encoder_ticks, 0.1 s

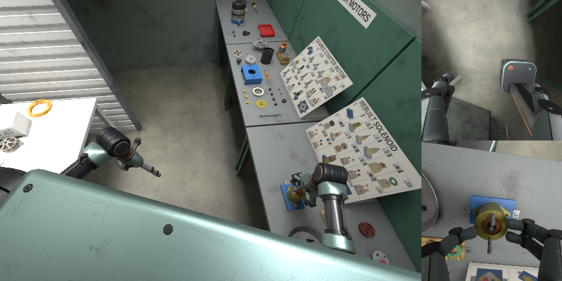R joints -5 13 95 11 -90 -28, 394 -314 888, 1 -2 -100, 87 49 0, 42, tips 0 -30 130, 12 29 130, -12 29 131. L joints -27 44 123 38 -88 113, 293 359 979, 0 0 -100, 0 -100 0, 126, tips 0 75 145, 12 -74 147, -12 -74 147. Torso joints 915. Base. Camera 117 17 1660, 49 12 -86, 25 -97 0
1995,2193,3129,2177,1029,1727,42,0,-30,130,12,29,130,-12,29,131,1744,2551,3449,2485,1042,3329,126,0,75,145,12,-74,147,-12,-74,147,915,0,0,2048

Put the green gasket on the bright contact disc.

1988,2214,3143,2197,1023,1733,43,0,-31,130,12,29,131,-12,29,131,1744,2551,3450,2484,1041,3329,126,0,75,145,12,-74,147,-12,-74,147,915,0,0,2048
